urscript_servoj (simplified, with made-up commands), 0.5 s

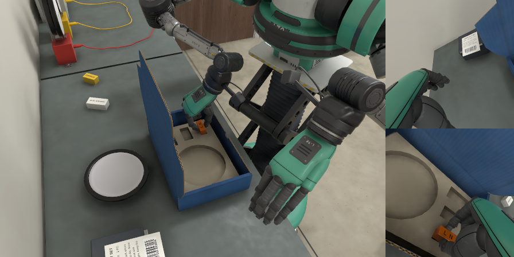R joints 80 26 -93 118 49 -103 110, 387 -24 44, -20 -3 -98, 91 -37 -18, 6, tips 16 31 124, 16 59 126, 6 45 63, -10 43 56, -22 42 51. L joints 33 50 -3 121 48 -97 25, 493 311 203, 0 0 -100, -100 0 0, 96, tips 15 12 123, 21 -106 124, 4 -106 125, -12 -107 122, -28 -104 102. Torso joints 240. Base. Camera 814 445 687, -45 -53 -72, -77 64 1
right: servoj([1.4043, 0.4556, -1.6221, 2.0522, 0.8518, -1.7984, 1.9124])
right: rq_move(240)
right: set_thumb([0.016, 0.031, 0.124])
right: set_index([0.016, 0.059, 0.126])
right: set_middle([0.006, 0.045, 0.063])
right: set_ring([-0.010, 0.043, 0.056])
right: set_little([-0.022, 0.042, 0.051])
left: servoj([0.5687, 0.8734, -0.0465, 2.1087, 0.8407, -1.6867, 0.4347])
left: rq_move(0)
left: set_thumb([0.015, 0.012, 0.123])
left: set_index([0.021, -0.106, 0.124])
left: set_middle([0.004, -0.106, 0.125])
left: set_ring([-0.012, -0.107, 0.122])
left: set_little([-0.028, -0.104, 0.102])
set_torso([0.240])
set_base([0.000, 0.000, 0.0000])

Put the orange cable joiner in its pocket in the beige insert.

right: servoj([1.3895, 0.4757, -1.6719, 2.1188, 0.7213, -1.7804, 1.9854])
right: rq_move(255)
right: set_thumb([0.017, 0.039, 0.122])
right: set_index([0.017, 0.051, 0.123])
right: set_little([-0.021, 0.041, 0.052])
